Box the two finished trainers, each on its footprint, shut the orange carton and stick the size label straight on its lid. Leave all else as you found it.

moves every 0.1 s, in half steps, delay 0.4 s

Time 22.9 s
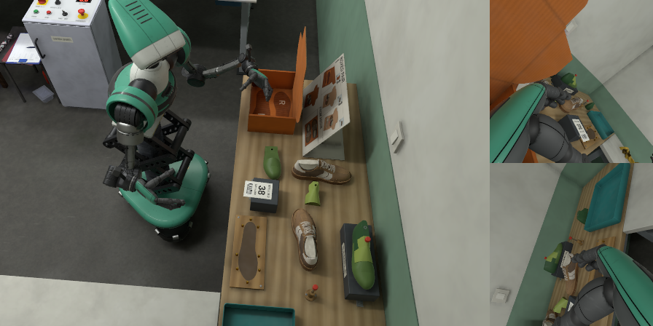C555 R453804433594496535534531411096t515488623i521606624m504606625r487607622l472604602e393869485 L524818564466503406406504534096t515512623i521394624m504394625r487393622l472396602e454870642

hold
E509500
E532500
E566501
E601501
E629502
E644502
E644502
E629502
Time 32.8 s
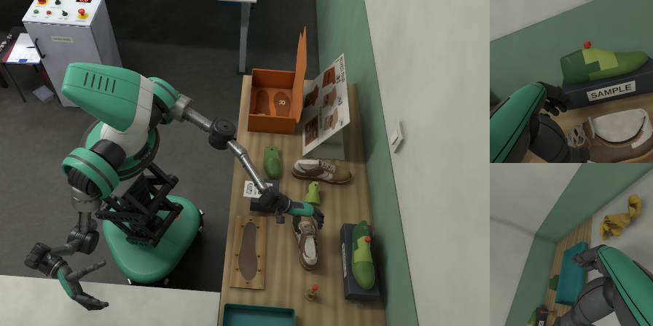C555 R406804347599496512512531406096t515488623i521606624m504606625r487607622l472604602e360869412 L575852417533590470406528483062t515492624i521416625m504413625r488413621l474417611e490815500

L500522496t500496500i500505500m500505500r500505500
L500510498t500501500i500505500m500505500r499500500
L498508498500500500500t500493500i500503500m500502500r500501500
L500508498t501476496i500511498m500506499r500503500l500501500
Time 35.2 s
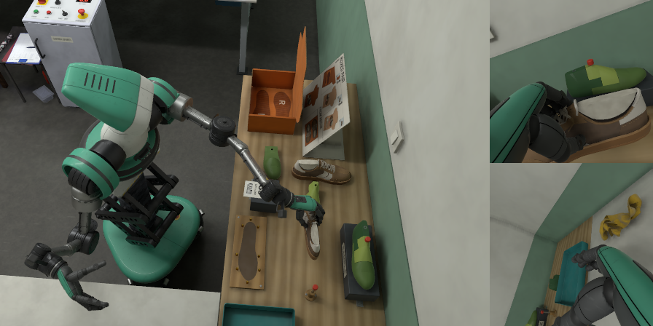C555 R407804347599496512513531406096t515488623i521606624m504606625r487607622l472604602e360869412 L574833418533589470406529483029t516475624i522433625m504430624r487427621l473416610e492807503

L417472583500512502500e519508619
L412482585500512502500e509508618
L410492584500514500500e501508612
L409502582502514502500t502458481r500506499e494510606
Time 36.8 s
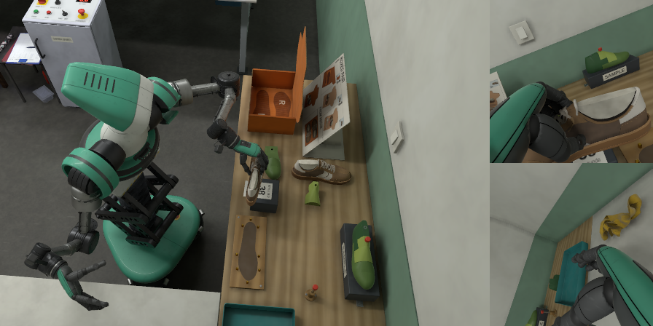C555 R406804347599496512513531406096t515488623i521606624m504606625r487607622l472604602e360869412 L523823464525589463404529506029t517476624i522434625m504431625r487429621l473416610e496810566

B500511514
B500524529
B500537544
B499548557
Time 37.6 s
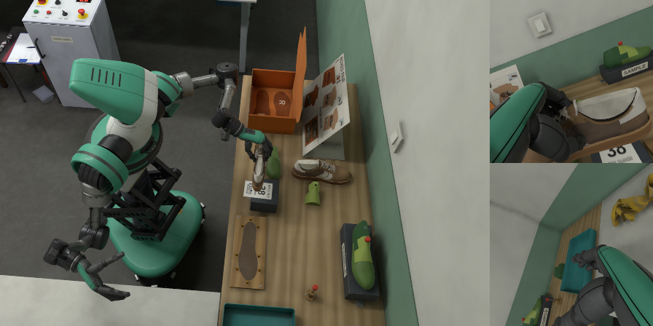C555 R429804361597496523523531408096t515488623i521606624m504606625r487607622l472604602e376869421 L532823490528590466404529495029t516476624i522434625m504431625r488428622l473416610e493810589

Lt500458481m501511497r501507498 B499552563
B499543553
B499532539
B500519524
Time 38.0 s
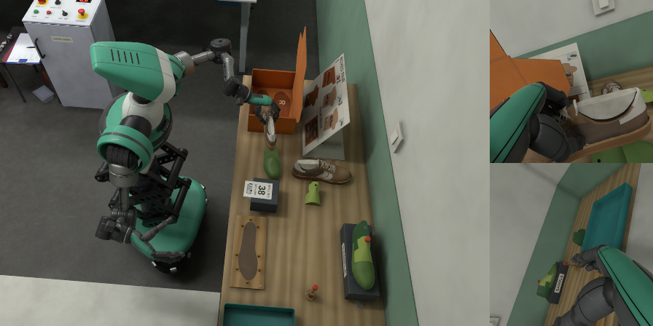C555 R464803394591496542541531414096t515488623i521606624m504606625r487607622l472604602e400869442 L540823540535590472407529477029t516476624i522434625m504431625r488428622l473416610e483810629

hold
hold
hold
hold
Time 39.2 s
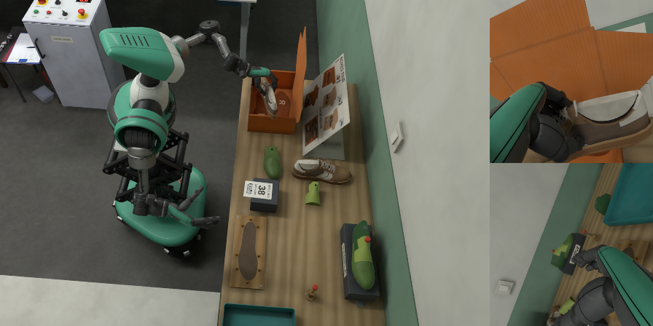C555 R482804416585496552551531419096t515488623i521606624m504606625r487607622l472604602e413869456 L540823570538590476410529466029t515476624i522434625m504431625r488428622l473416610e472810652

L550510557501530503500
L556512562501532503500
L554512561500530500500
L546510550498524499500
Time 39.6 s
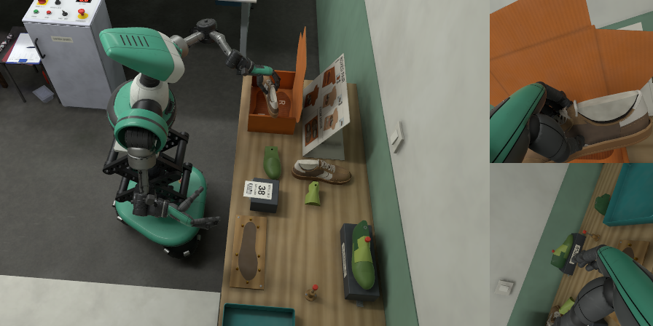C555 R482804416585496552551531419096t515488623i521606624m504606625r487607622l472604602e413869456 L544824575534590473407528475029t515476624i521434625m504431625r488428622l473416610e467810656

L535508538498518499500
L521504524500512500500
L510500512
hold
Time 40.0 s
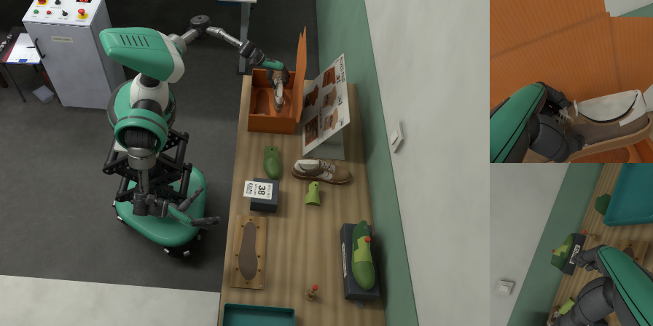C555 R482804416585496552551531419096t515488623i521606624m504606625r487607622l472604602e413869456 L555827586527590467404526494029t515476624i520434625m505431625r488428621l473416610e460810661

hold
hold
hold
hold
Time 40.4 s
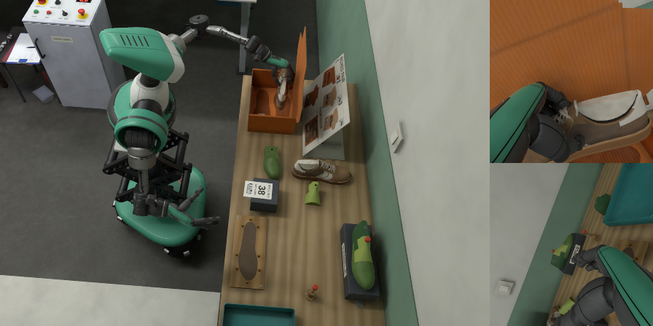C555 R482804416585496552551531419096t515488623i521606624m504606625r487607622l472604602e413869456 L558828589525590465404526500029t515476624i520434625m505431625r488428621l473416610e460810661

hold
L497498501
hold
hold
L499496502
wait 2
L498500499499496497500
L500508500500494496500
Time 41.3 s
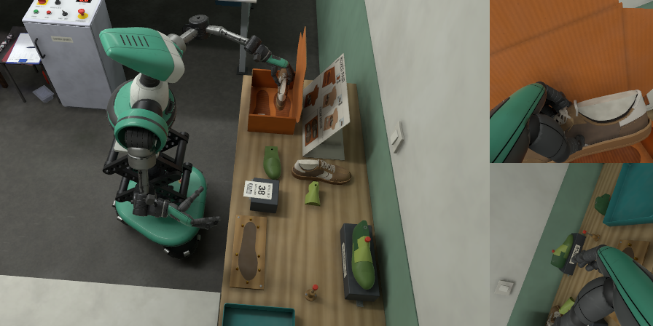C555 R482804416585496552551531419096t515488623i521606624m504606625r487607622l472604602e413869456 L558828589525590465404526500029t515476624i520434625m505431625r488428621l473416610e459810661

L500522500500490496500
L502536501500490496500
L503554499499492497500
L504564500499494497500
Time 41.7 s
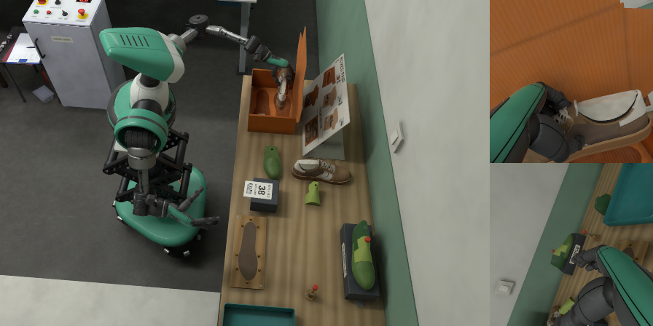C555 R482804416585496552551531419096t515488623i521606624m504606625r487607622l472604602e413869456 L558829589528590466404528497029t515476624i520434625m505431625r488428621l473416610e459811662

L504572500e496514500
L504572500e498514499
L503566499e499516497
L503562499e502518496
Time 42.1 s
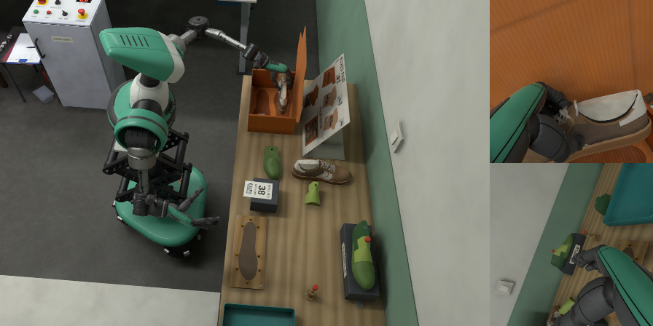C555 R482804416585496552551531419096t515488623i521606624m504606625r487607622l472604602e413869456 L559839589531589467405530492029t515476624i520434625m505431625r488428621l473416610e458814662

L504548500
L504542500
L504530500
L502526501
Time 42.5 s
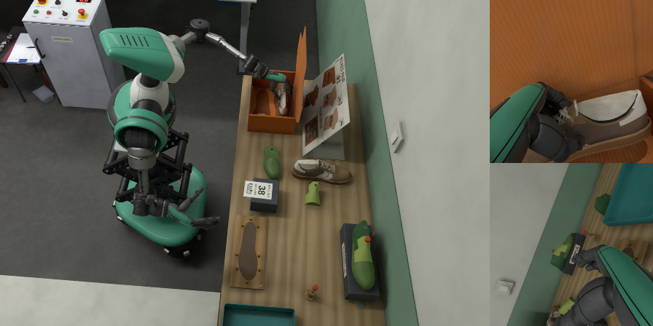C555 R482804416585496552551531419096t515488623i521606624m504606625r487607622l472604602e413869456 L560853589531589467405530491029t515476624i520434625m505431625r488428621l473416610e458817661

L502518501
L500512500
Lt504458481r500507498
hold
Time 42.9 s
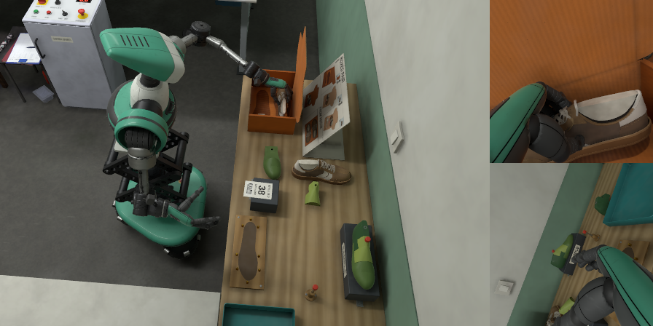C555 R482804416585496552551531419096t515488623i521606624m504606625r487607622l472604602e413869455 L561860589531589467405530491029t515476624i520434625m505431625r488428621l473416610e459819660

L502504501
hold
hold
L502506501t501477493i500511497m500505499r500503499
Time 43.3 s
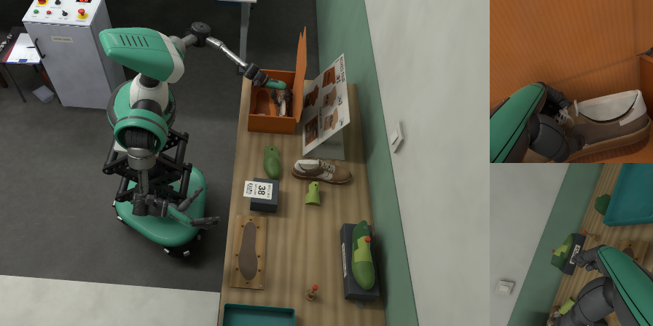C555 R482804416585496552551531419096t515488623i521606624m504606625r487607622l472604602e413869456 L561861589532589467405531491028t515476624i520434625m505431625r488428621l473416610e459820660

Lt499500500i500501500m500501500r500500501
Lt500501500i500499500m500499500r500499500l500499500
Lt500501500i500498500m500498500r500498500l500498500
Lt500499499i500497500m500497500r500497500
Lt500500499i500497500m500497500r500497500l500497500
Lt500506499i500491500m500491500r500492500l500492498
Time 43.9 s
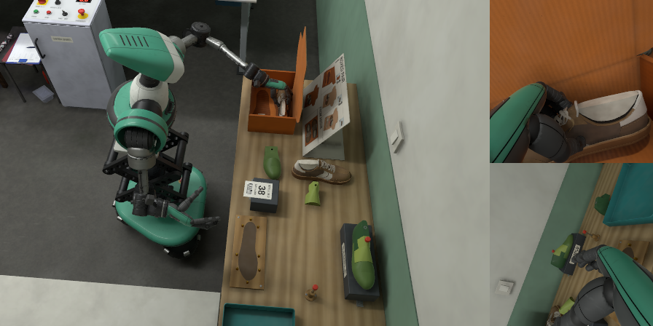C555 R482804416585496552551531419096t515488623i521606624m504606625r487607622l472604602e413869456 L561862589532589467405531491032t515480625i520434625m505431625r488428621l473415610e459820660

Lt500506500i500489500m500490500r500492500l500494498
Li500493500m499494500r500494500
Lt500500501i500498500m499500500r500499500l500499500
Li500501500m499503500r500502500l499500500
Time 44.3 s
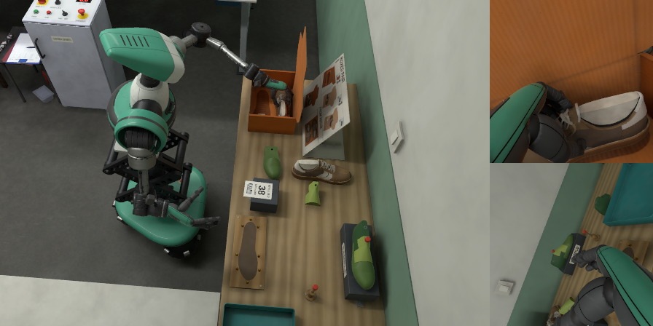C555 R482804416585496552551531419096t515488623i521606624m504606625r487607622l472604602e413869455 L561862589532589467405530491039t515481624i520429625m505426625r488423621l472411609e459820660

L498498499t500498500m500503500r500504500l500501500
Lt500498500l500503501
L497500501t501493499i500503500r500501500l500506501
Lt501484497i500508499m500504499r500502500l500511500
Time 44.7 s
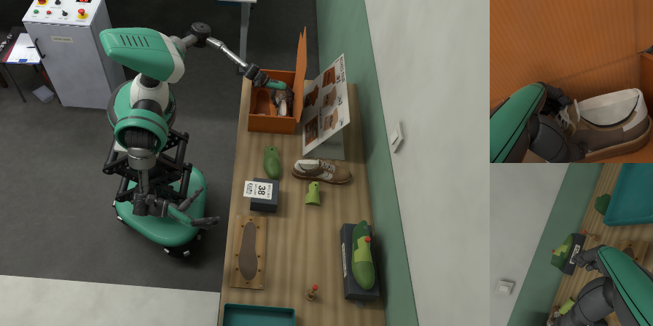C555 R482804416585496552551531419096t515488623i521606624m504606625r487607622l472604602e413869455 L561862589531589467405530491049t515485625i520422625m504421625r488418621l473408608e459820660

Lt502475495i500512498m500507498r500503500l500513500
L498496499t501478496i500511498
L496488500t501482497i500510498l500505500
L496472500t500486498i500508499m500506499l500501500
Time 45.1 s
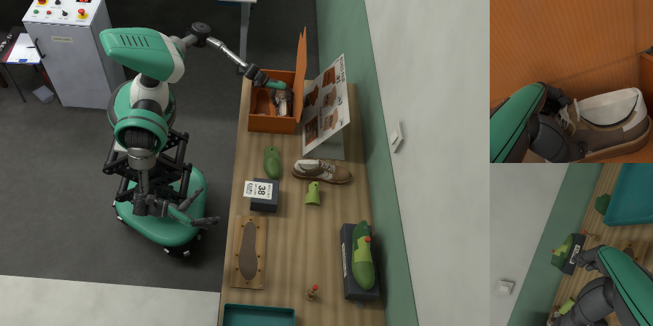C555 R482804416585496552551531419096t515488623i521606624m504606625r487607622l472604602e413869455 L561862589531589467405530491047t515484624i520423625m504421625r488418622l473416610e459820660

L496452500t500491499i500505500m500504500r500502500
L496432498t500493499i500502500m500502500
L494420499t500495500i500501500
L494412499t499497500i501500500m500501500
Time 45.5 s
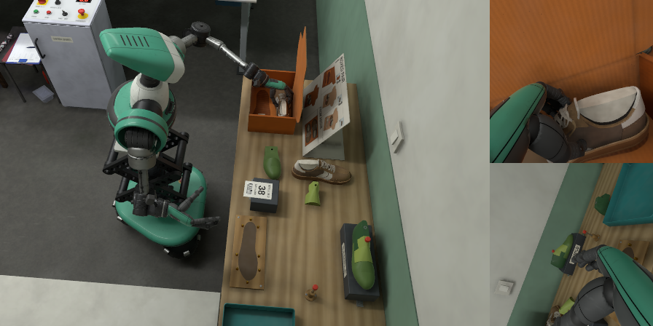C555 R482804416585496552551531419096t515488623i521606624m504606625r487607622l472604602e413869455 L560859589531589467405530491044t515482624i521425625m504422625r487420622l472424609e458819660

L493414501t500499500l500496500
L492418498502502501500t500505500i500497500m500499500r500501500
L488418494504506502500e507470499
L479416485507510504500r500501500
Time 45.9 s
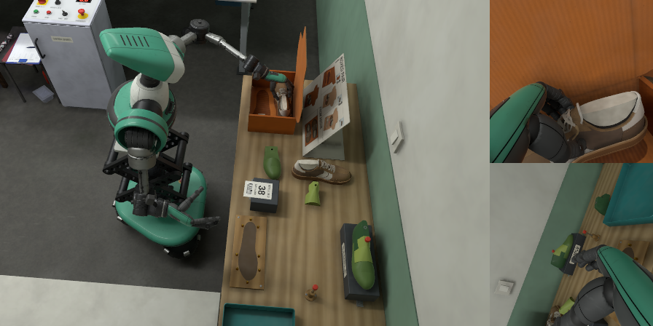C555 R482803416585496552551531419096t515488623i521606624m504606625r487607622l472604602e413869455 L560846589532589467405531491039t515479624i521426625m504424625r487421622l472424609e458815661

L469414477510514507500
L458414468513520509500
L449416459519524512500
L443416453522528514500
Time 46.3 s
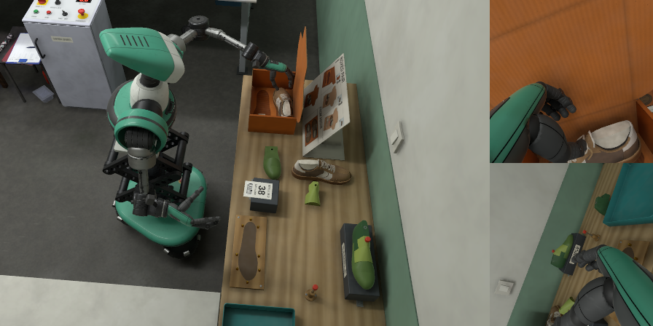C555 R482803416585496552551531419096t515488623i521606624m504606625r487607622l472604602e413869456 L557829588530590468405530495045t515483624i521423625m504423625r487421622l472420609e459810662

L439416451524530514500
L439416451523530512500
L439418451524528510500e545450460
L443424453524524510500
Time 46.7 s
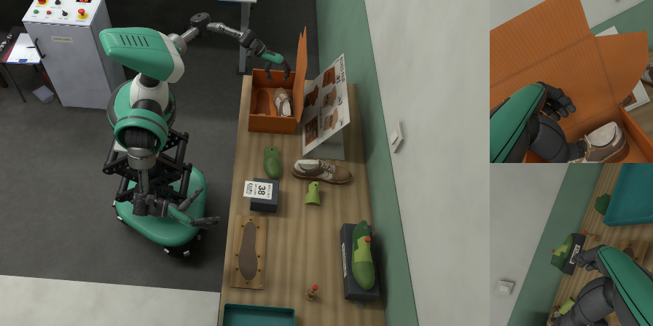C555 R482804416585496552551531419096t515488623i521606624m504606625r487607622l472604602e413869456 L547813581519595476403523513046t515483624i521423625m504423625r487422622l472420609e464805658

L451434459521522508500
L462450469514518507500
L474464480511512505500
L486480488
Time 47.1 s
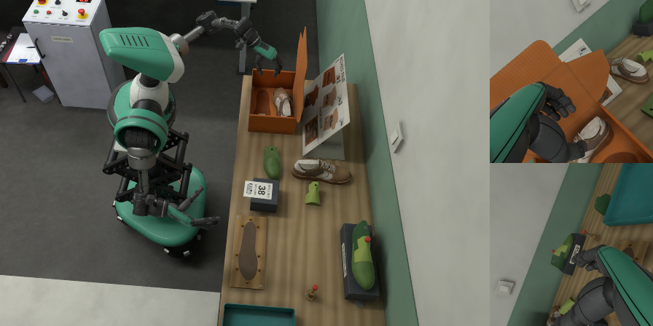C555 R482803416585496552551531419096t515488623i521606624m504606625r487607622l472604602e413869456 L534796572509599490407512534046t515483624i521423625m504423625r487422622l472420609e473796651

L494492495502502501500
L498498499
hold
hold
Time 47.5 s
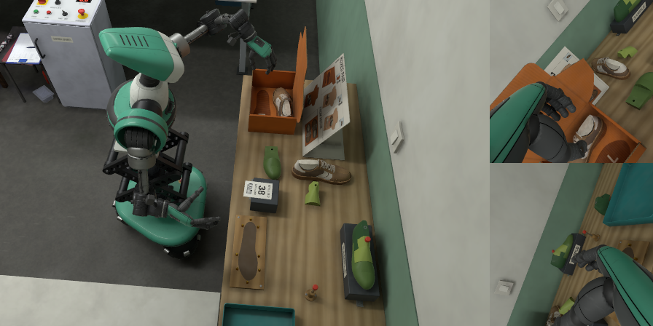C555 R482804416585496552551531419096t515488623i521606624m504606625r487607622l472604602e413869456 L528789568505600498410506543046t515483624i521423625m504423625r487422622l472420609e477790645

hold
hold
L502500501
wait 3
B502497499
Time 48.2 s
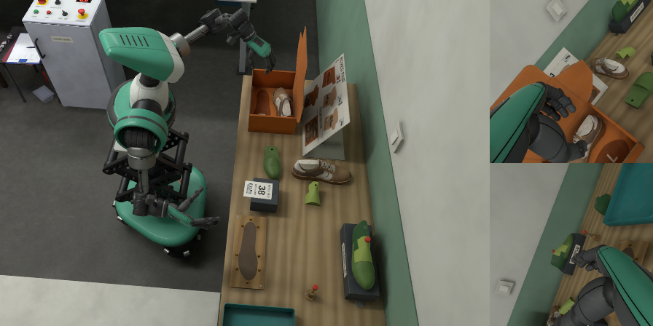C555 R482804416585496552551531419096t515488623i521606624m504606625r487607622l472604602e413869456 L528789568505600497410506544046t515483624i521423625m504423625r487422622l472420609e477790645

B508487495
B517473490
B524461485
L509502482 B529453482
B530449481
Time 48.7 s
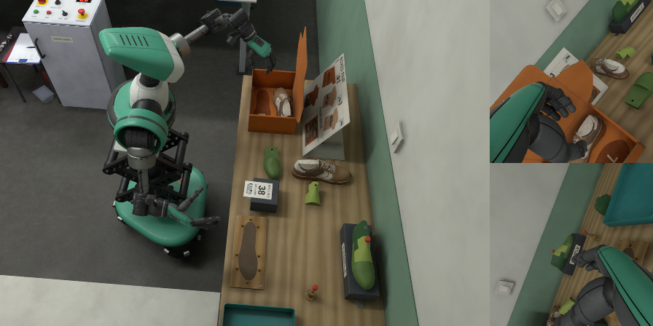C555 R482802414586496551550530419096t515488623i521606624m504606625r487607622l472604602e413869454 L529788566505600497410506544046t515483624i521423625m504423625r487422622l472420609e479790643

B529452482
B524461485
B517473490
B508487495
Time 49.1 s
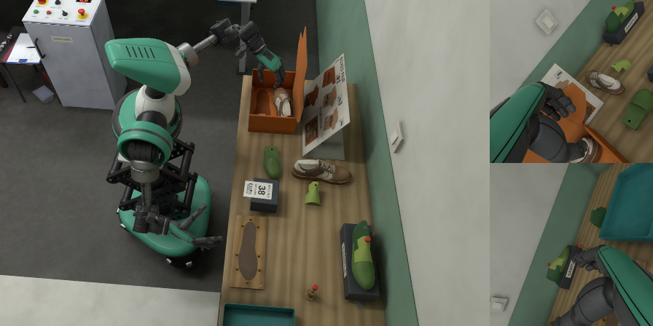C555 R486804392588496548546531417096t515488623i521606624m504606625r487607622l472604602e419869435 L540789541505600497412505548046t515483624i521423625m504423625r487422622l472420609e493790621

hold
hold
hold
hold
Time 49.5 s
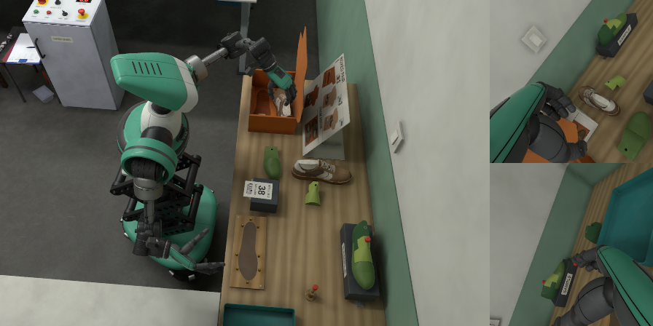C555 R488804376589496545544531416096t515488623i521606624m504606625r487607622l472604602e421869423 L546789524504600498414505551046t515483624i521423625m504423625r487422622l472420609e501790606

hold
hold
hold
hold
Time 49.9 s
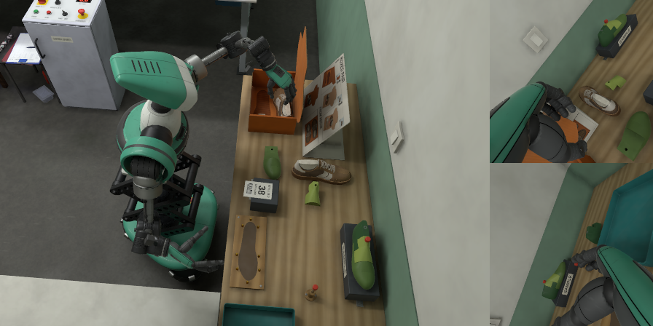C555 R487803378589496545544531416096t515488623i521606624m504606625r487607622l472604602e421869423 L545789525505600497414506551046t515483624i521423625m504423625r487422622l472420609e501790606

hold
hold
L509498495499494502500t500506500i500494500m500494500r500495500l500494500
L520496493497484503500t500511500i500489500m500489500r500489500l501492500
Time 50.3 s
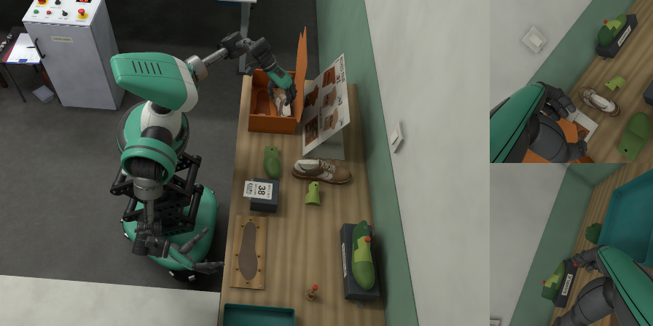C555 R487803378589496545544531416096t515488623i521606624m504606625r487607622l472604602e421869423 L545789525505600497414506551046t515483624i521423625m504423625r487422622l472420609e501790606

L538496487496472505500t500516500i500484500m500484500r500484500l501489499
L553496481493462508500t500516500i500485500m500485500r500485500l500490498
L568496472490450509500l500492497
L576498466487440510500l499494497
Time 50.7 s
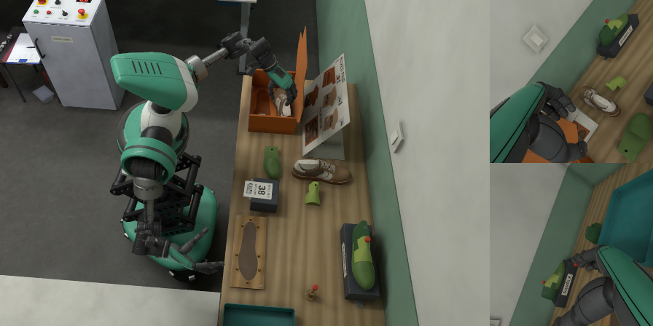C555 R487804377589496545544531416096t515488623i521606624m504606625r487607622l472604602e421869423 L547788524504600496412505547056t515488624i521418625m504418625r487417622l473415609e502790605

L575506464485434509500
L569516463484432507500
L559530461483432504500e519488438
L551540460484432502500e516494440
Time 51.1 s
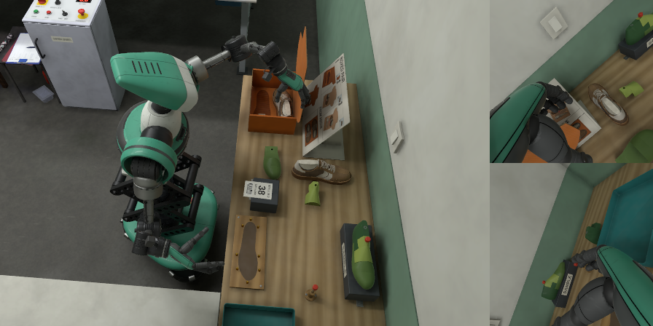C555 R487804378589496545544531416096t515488623i521606624m504606625r487607622l472604602e421869423 L559788519499600491401501516086t515504624i521403625m504403625r487403622l473406607e507786594

L544544460482432501500
L543548459483432500500
L543550459482434497500
L541552458483434495500
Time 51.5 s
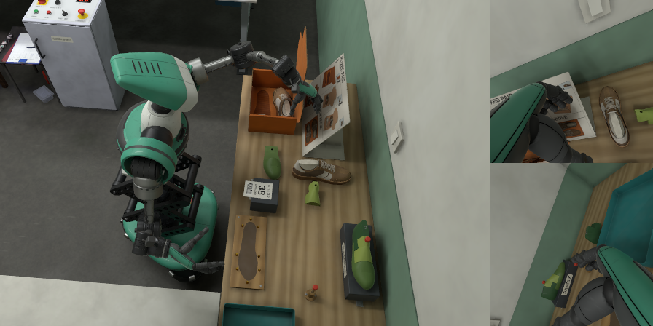C555 R487803378589496545544531416096t515488623i521606624m504606625r487607622l472604602e421869423 L573794510502598478407494464087t515504624i521403625m504403625r487402622l473406607e511784581

L536558465483438493500
L532568470486442492500
L527580481489446491500
L524590488490452492500e505536461
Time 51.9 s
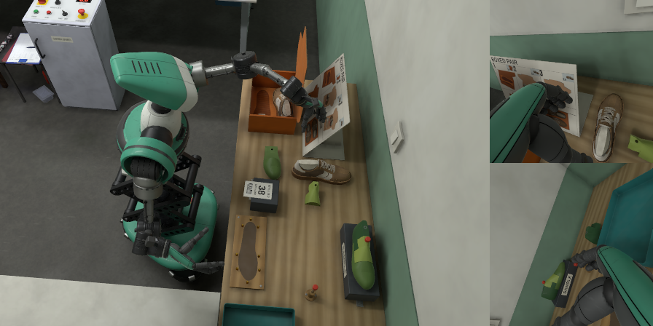C555 R487804377589496545544531416096t515488623i521606624m504606625r487607622l472604602e421869423 L581802502514595471428489431087t515504624i521403625m504403625r487402622l473406607e514787567

L519600495492458493500e502542473
L517602500492462493500e503546477
L513592501494468493500
L510578502496472494500
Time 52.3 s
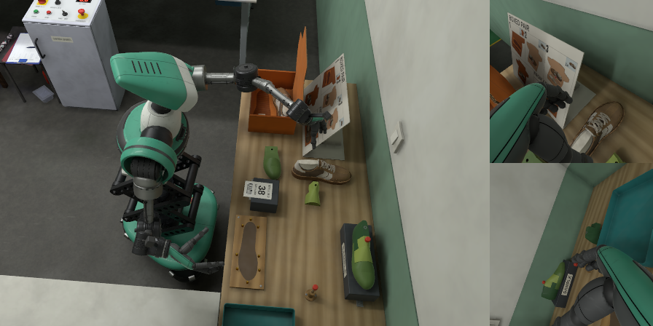C555 R487804377589496545544531416096t515488623i521606624m504606625r487607622l472604602e421869423 L587818497530591471457485411087t515504624i521403625m504403625r487402622l473406607e515793556

L506554500498480495500
L504536500497488497500
L502518501499494497500
hold
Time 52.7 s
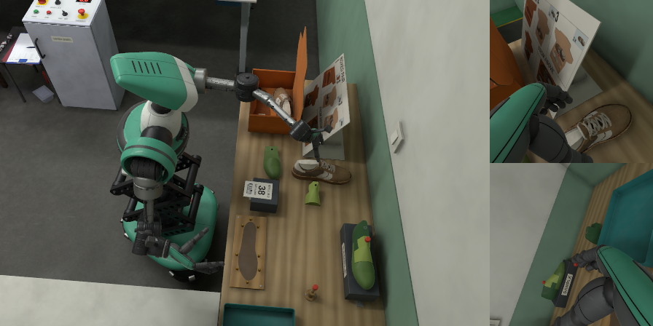C555 R487804378589496545544531416096t515488623i521606624m504606625r487607622l472604602e421869423 L590836497540588475479483404087t515504624i521403625m504403625r487402622l473406607e515802552

hold
hold
hold
hold
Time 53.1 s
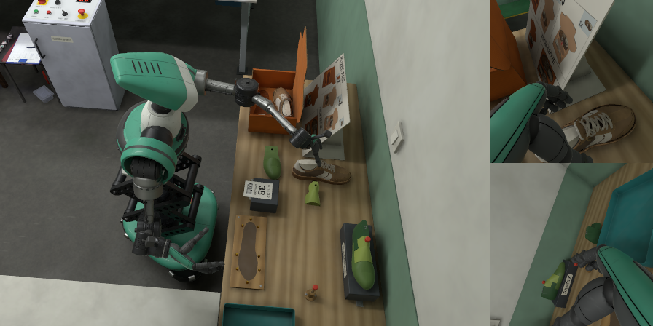C555 R487804377589496545544531416096t515488623i521606624m504606625r487607622l472604602e421869423 L591841497543587477484482403087t515504624i521403625m504403625r487402622l473406607e514805550

L498498499
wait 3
L503506499t500494500i500506500m500505500r500504500l500506502
L504514500
L506528500m500505500r500504500l499506501
L511538500t500495500i500505500m500505500r500504500l499502500
L513548499t500495500i500506500m500505500r500504500l499499499
L515550500t500495500m500505500r500504500l499498499
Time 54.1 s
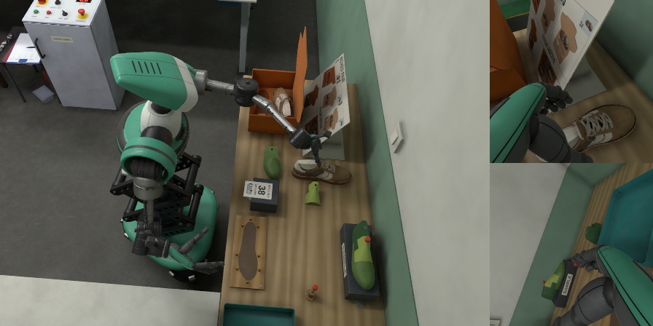C555 R487804377589496545544531416096t515488623i521606624m504606625r487607622l472604602e421869423 L591842497543587477484482403078t515500624i521407625m504406625r487405622l474412610e514805550

L515550500t500495500i500505500m500505500r500504500l499497498
L514550502t500495500i500505500m500505500r500504500l499497498
L513546501t500495500i500505500m500505500r500504500l499493498
L511542500t500495500i500505500m500505500r500505500l499492498
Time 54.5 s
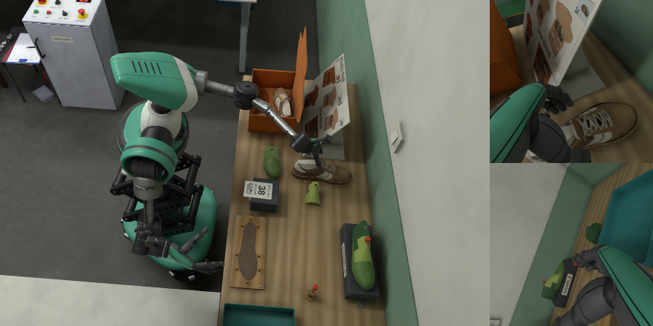C555 R487804377589496545544531416096t515488623i521606624m504606625r487607622l472604602e421869423 L594851497543587477484482403067t515494624i521414625m504412625r487410622l474417611e514809547

L509530499t500495500i500505500m500505500r500505500
L505522498t500496500i500505500m501500500r500505500
L503512497t500496500i500499500m500499500r500505500
Lt500496500r500501500
